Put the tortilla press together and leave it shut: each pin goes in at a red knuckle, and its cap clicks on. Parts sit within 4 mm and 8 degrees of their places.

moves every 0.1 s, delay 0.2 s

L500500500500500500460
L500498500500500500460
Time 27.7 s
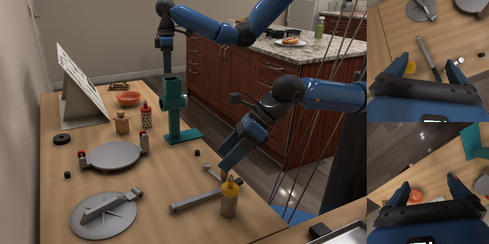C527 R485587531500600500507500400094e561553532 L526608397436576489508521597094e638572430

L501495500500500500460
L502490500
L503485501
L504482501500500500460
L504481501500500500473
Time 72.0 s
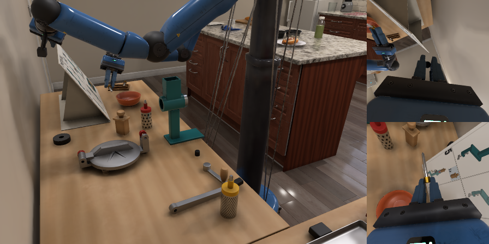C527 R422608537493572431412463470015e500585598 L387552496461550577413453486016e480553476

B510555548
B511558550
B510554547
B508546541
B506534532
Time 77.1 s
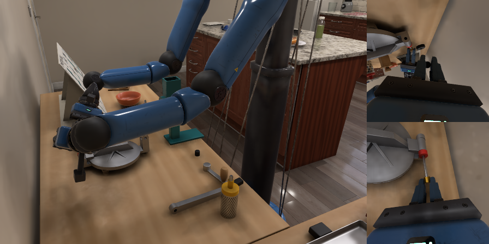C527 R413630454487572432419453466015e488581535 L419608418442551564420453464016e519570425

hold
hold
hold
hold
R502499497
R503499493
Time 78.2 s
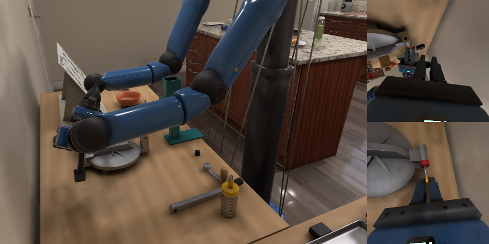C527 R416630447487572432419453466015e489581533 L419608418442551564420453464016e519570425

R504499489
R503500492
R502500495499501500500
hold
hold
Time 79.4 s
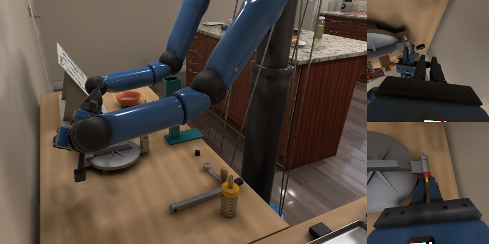C527 R418630441486572432418453467015e489580530 L419609418442551564420453464016e519570425

L510527501500501500500
L510528501
L510528501500501499500
L509525501
L506518503
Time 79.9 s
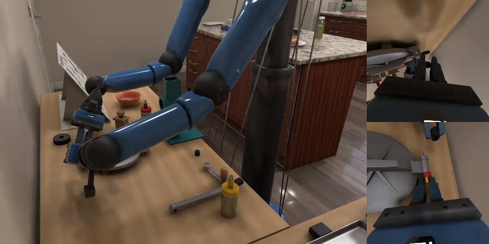C527 R418630441486572432418453466015e489580530 L423620418442550564419453465016e521571425

L502512506
L499506507
L498501507
L498500506
L498500504
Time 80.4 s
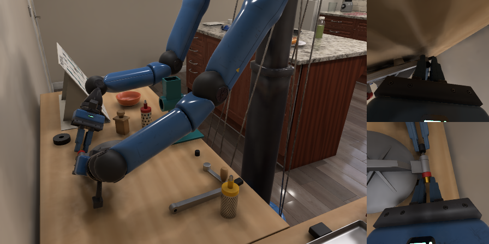C527 R418630441486572432418453467015e489580530 L426631421443551565419453465016e520570425

hold
hold
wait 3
L500500501
L499500503
R501500497 L499500504
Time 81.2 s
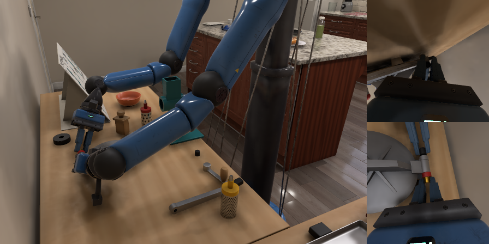C527 R418630441486572432418453467015e489580530 L425631423443551565419453465016e520571426

R501500496 L498500505
R502500495 L498500506501501501500
R502500494
hold
R502500495 L499500504
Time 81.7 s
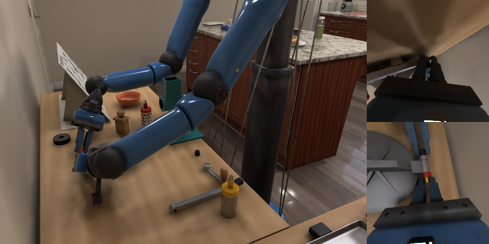C527 R418630441486573433418453467015e489580530 L425631424443551565419453465016e520571427

R501500496 L499500503
R501500498 L500500502
L500500501
R500500498
L500499501500500500500
hold
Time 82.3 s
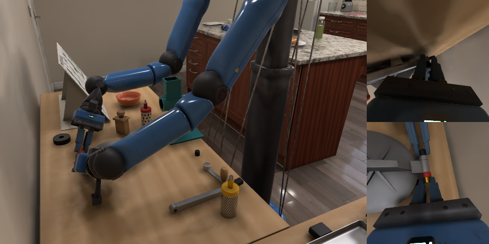C527 R418630441486572432418453466015e489580530 L425631424443550565419453465016e520571426

hold
R500500498500500500510 L500500501501500500510
R500500498500500500506 L500500501501500500506
hold
hold
hold
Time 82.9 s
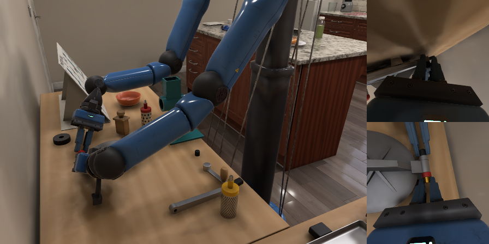C527 R418630441487572432418453466015e489580530 L425631424443550565419453465023e520571427

hold
hold
R501499500 L500499500
hold
hold
hold
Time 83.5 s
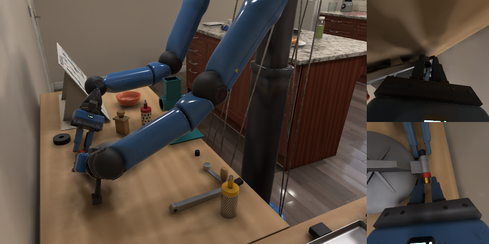C527 R418630441486572432418453466021e489580530 L425631424443550565419453465022e520571427

R501497502 L503497499
R502494505 L505494498499500500500
R505488509 L509487497
R507482511 L512481497
R507482509 L512482499
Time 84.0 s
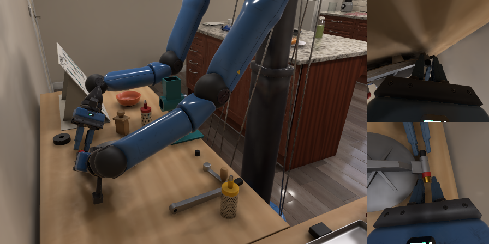C527 R419628442487572432418453466021e490580531 L426629423443551565419453465022e522572427

R506487506 L508486500
R503493502 L504493500
hold
hold
hold
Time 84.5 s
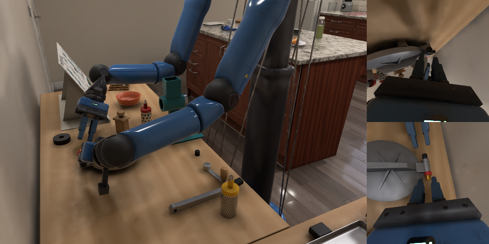C527 R421621446486572432418453466021e493583534 L431622423443551564419453465022e528577430

R500498500 L500499501
R500494501e500495500 L500494501e500495500
R500487501e500487500 L500487501e500487500
R501480500e500481500 L500479500e500481500
R501475500e500479500 L501475500e501480500
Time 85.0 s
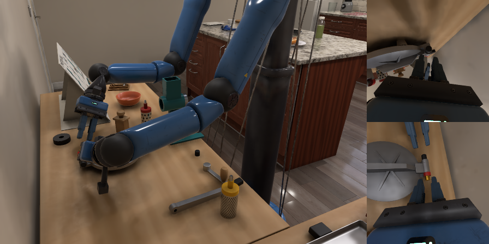C527 R421620446486572432418453466021e493582534 L431621423443551565419453465022e528576430

R501475500e500479500 L501475500e501480500
R500477500e499479500 L500478500e500479500
R500481500e500479500 L500481500e499479500
R500487500e500480501 L500487500e499479499
hold
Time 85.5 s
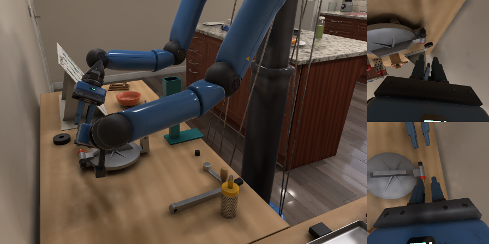C527 R421606446486572432418453466021e493571534 L431608423443551565419453465022e528565430

L500499500
hold
hold
hold
L502496500501499499514
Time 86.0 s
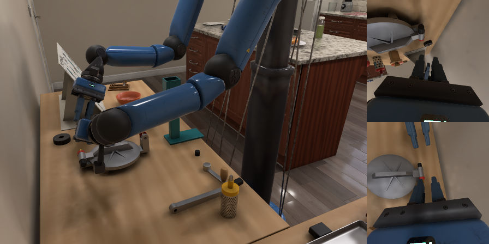C527 R421604446487572432418453466021e493566534 L430606423443551565419453465022e528560430

L505492499502496497500
L508487497504492494500
L511483496506490491500
L512482495507489490500
L512482494508487490500
L512483494508487490500
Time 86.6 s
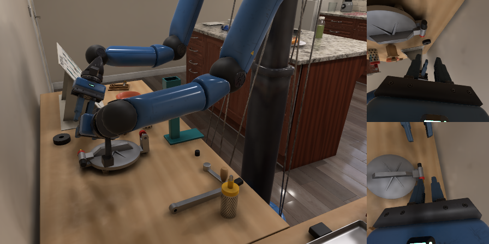C527 R421604446487572432418453466021e493566534 L434600421441552562419463454036e533563433

L512484495508487490500
L512485495508487491500
L512487495509487491500
L511487495509487491500
L511488495508487491500
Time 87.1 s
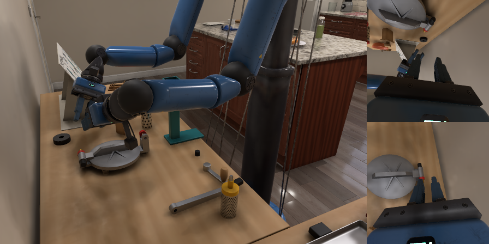C527 R421604446487572432418453466021e493566534 L440591418436555554429486431036e540567436

L511489495508487491500
L511491495509487491500
L511491495509487491500
L511491496509487491500
L511492496509487492500
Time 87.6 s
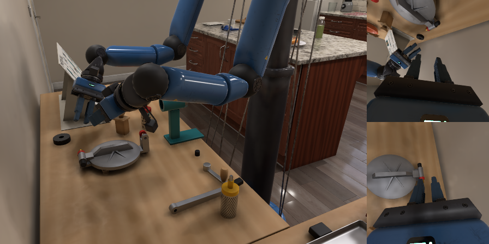C527 R421604446487572432418453466021e493566534 L447585415433558547448509415036e545569439

L511493495508486492500
L510494495508486492500
L510495495509487492500
L510495495509487492500
L510496496509486492500
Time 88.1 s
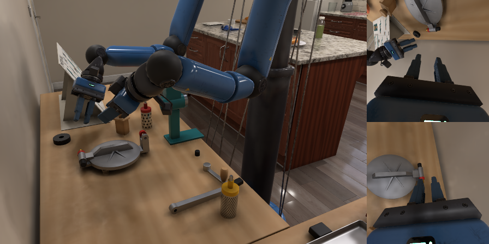C527 R421604446487572432418453466021e493566534 L453581413432562539475530408036e549570441

L510497496509486493500
L511497495508486493500
L511497495508486493500
L510498496509486493500
L510499496509486493500
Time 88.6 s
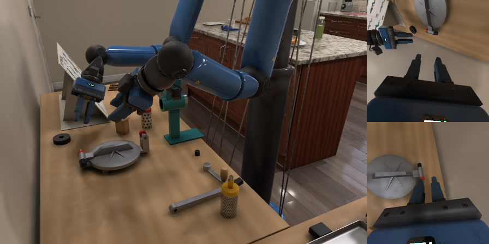C527 R421604446487572432418453466021e493566534 L458580410431565532502546411036e552571443

L510500496509485494500
L510500496509485494500
L510500496509486493500
L510501495508486493500
L510502495508485494500
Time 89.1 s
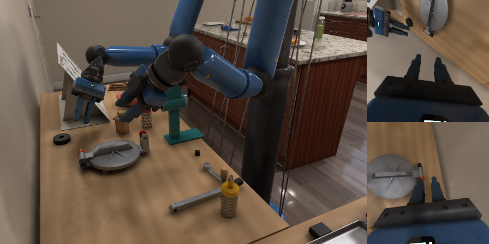C527 R421604446487572432418453466021e493566534 L464579408432569524535559427036e555572446

L509502496508485494500
L509502496508485494500
L510502496509485495500
L510503496509485495500
L510504496508485494500
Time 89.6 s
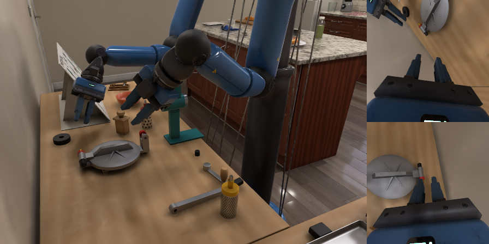C527 R421604446487572432418453466021e493566534 L469580405435574516560563451036e557573447

L510504496508485494500
L510505496508485495500
L510505496508485495500
L510505496508484495500
L509505496507484495500
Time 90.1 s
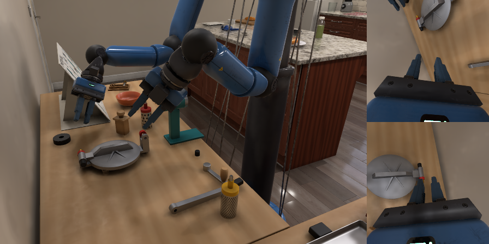C527 R421604446487572432418453466021e493566534 L475582403439578510576562481036e559573449

L509506497507485495500
L510507497508485495500
L510507496508484495500
L510507496507484495500
L510508496507484495500
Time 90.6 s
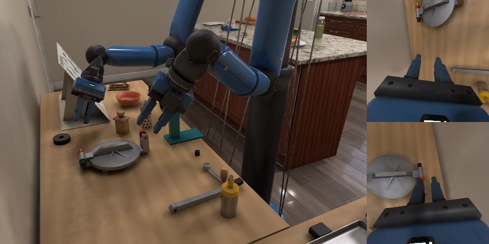C527 R421604446487572432418453466021e493566534 L480585401443582505582556511036e561573451

L510508497507484495500
L510508497506484495500
L509509497506484495500
L509509497507484495500
L510509496506483495500
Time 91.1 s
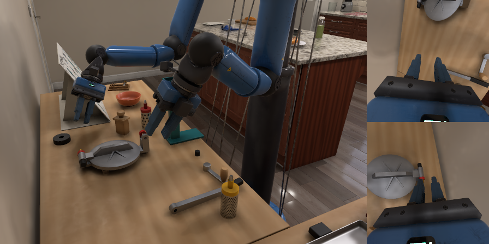C527 R421604446487572432418453466021e493566534 L485589399450587500578545543036e562573453

L510510496506483496500
L510510497506484496500
L510510497506484495500
L510511497505483495500
L510511497505483495500
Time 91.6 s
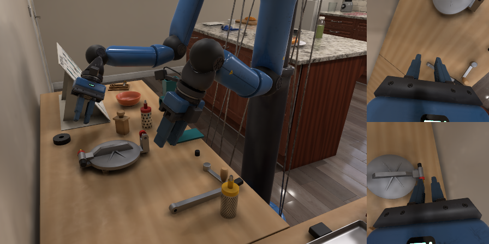C527 R421604446487572432418453466021e493566534 L491595397459591497561530573036e563574454

L510511497505484495500
L510512497505484495500
L510512497505483496500
L510512497505483495500
L510513497504483495500
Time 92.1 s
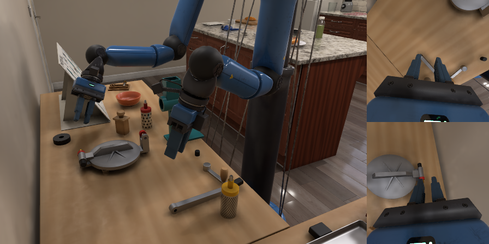C527 R421604446487572432418453466021e493566534 L496602395469595495537517591036e564574455

L510513497504483495500
L510513497504483495500
L510513497504483495500
L510514497504483495500
L510515497503483495500
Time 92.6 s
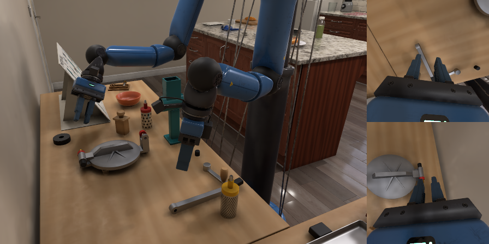C527 R421604446487572432418453466021e493566534 L502609394480598495506506600036e564574455

L510514498503483495500
L510515498503483494500
L510515497503483494500
L509514497502484494500
L508513498502485495500
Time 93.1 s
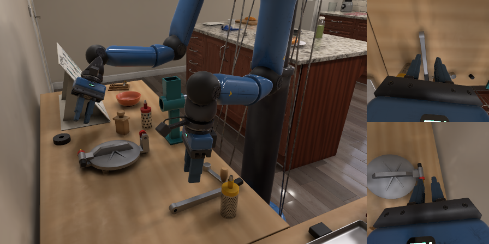C527 R421604446486572432418453466021e493566534 L507617392491600497474500597036e563574454

L507511499501489496500
L505507500501493498500
hold
L501500500
L500500500500500499500
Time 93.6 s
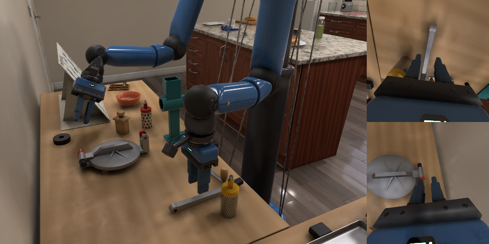C527 R421604446487572432418453466021e493566534 L511624391500600500452500588036e563573453

L500500500
L500500500500500500500
hold
hold
L499504499
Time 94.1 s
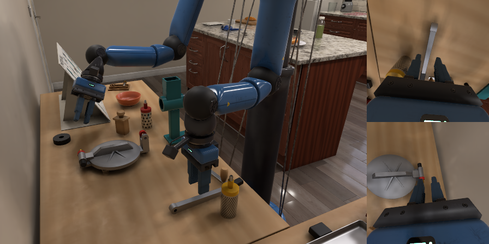C527 R421604446487572432418453466021e493566534 L511624391500600500451500587036e562573453

L497509498500501500500
L495515498
L495520498500501501500
L498520498
L500517499500501500500
L500512500
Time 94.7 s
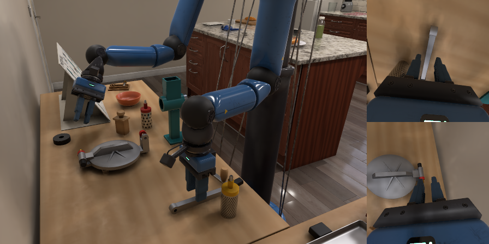C527 R421604446486572432418453466021e493566534 L510631390500600500452500588036e561573452

L500507501
hold
hold
hold
L500500500500500500464
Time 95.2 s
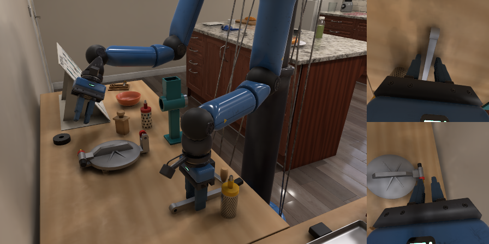C527 R421604446487572432418453466021e493566534 L510637390500600500453500588036e561573451

hold
hold
hold
hold
hold
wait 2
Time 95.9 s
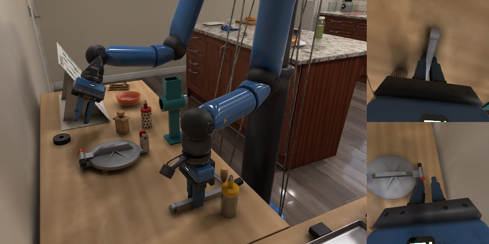C527 R421604446487572432418453466021e493566534 L510637390500600500453500588015e561573451

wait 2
R502500507499501499511 L500494500
R505500516499502498500 L500486499
R509500529499504498500 L501474498499500501500
R511499539499507497500 L502463496498500502500
R514499546499508497500 L503456492496500503500
R515499548499508497500 L504452488495500504500
R514500548499508496500 L505451486494500505500
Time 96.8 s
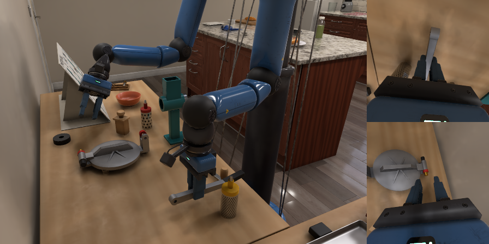C527 R424604455485572432416455471032e500570541 L510629389499600499453500588015e562573452

R514501548499508496500 L505451484493500506500
R513501546499507496500 L505452482492500506500
R512500542499507496500 L505452480492499507500
R509500532499505497500 L506453479491500508500
R506500520499503499500 L507454477490500508500
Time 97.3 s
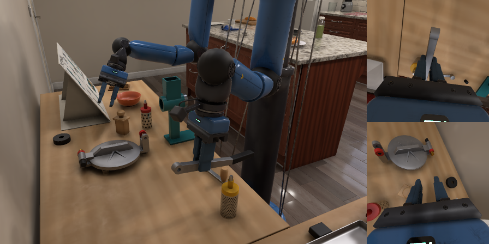C527 R432604484479571433409461487032e517574554 L512600381487598486452507588015e562573450

R503500510 L508457474488500509500
L509463472487500510500
L509472470487500511500
L509481470487500511500
L509492472487499511500
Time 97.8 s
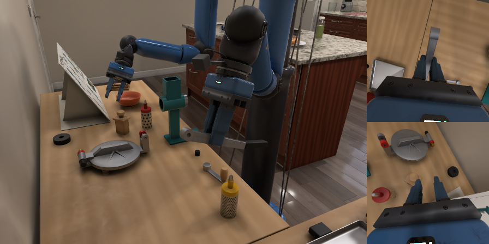C527 R435604494477571433407463492032e524574557 L517576368471589466450516585015e561573445

L509501475488499510500
L507505482491500508500
L504505489494500505500
L502504495
hold
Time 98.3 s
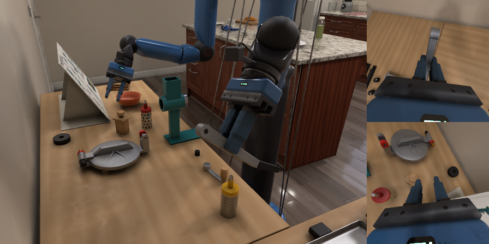C527 R435604494477571433407463492032e524574557 L521573353455573448446525581015e565573449

hold
hold
hold
hold
R500500500 B500498500
B499493500
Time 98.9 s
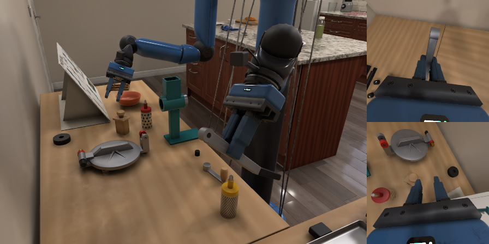C527 R435604494477571433407463492032e524574557 L522574352454571446446526580015e565573450

B498487500
B496481500
L500496504499500500500 B495475500
B495469500
B494463500
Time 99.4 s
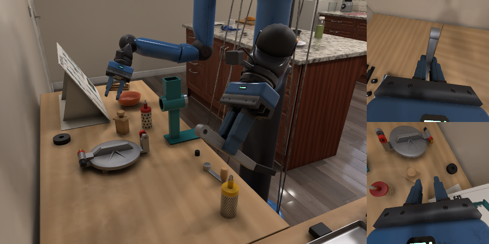C527 R433604499477571434407463492032e522574562 L520574358454571447446525580015e564573455

B493458500
B492454500
B492451500
B491448500
B490447500
